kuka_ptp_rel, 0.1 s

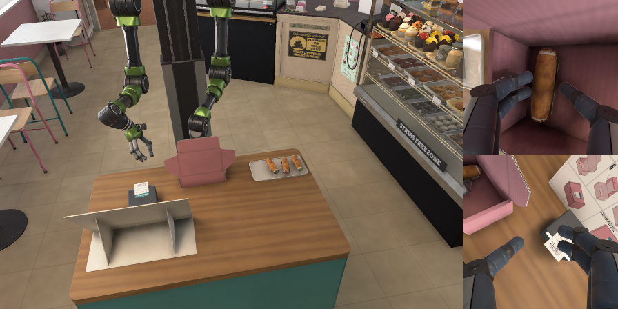R joints 15 7 95 37 -114 10, 556 -212 192, 54 37 -76, 81 -49 33, 45, tips 0 -31 145, 12 31 147, -12 30 146. L joints -27 7 74 4 -61 104, 524 75 41, 34 46 -82, 0 -87 -49, 36, tips 0 34 145, 12 -19 146, -12 -19 147. Torso joints 781. Base. Camera 1808 10 1123, -78 10 -62, 16 99 -4

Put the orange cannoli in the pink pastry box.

R: GRIP(44.6)
L: PTP_REL {A1 -0.60, A2 0.00, A3 2.39, A4 -0.26, A5 -2.35, A6 0.79}
L: GRIP(37.4)
L: SET_thumb({thumb_x 0.0, thumb_y -2.8, thumb_z 0.9})
L: SET_index({index_x 0.0, index_y -3.9, index_z 0.1})
L: SET_middle({middle_x 0.0, middle_y -4.1, middle_z 0.1})
